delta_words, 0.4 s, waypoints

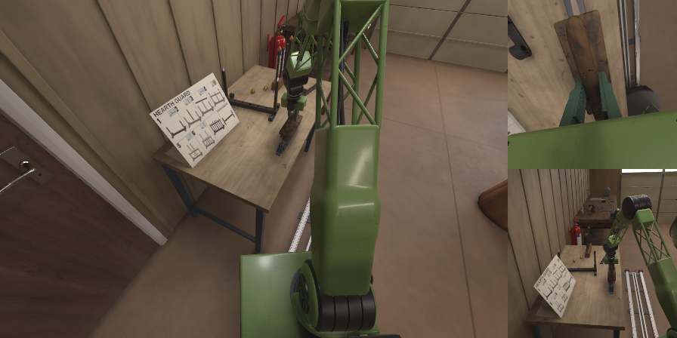R 203 633 833, 12 99 8, 89 -7 -46, 21. Base. Camera 1487, 0 78 62, 100 0 0

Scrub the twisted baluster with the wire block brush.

R left 18 down 5 near 34 tipaway 0 close 21 B500500500
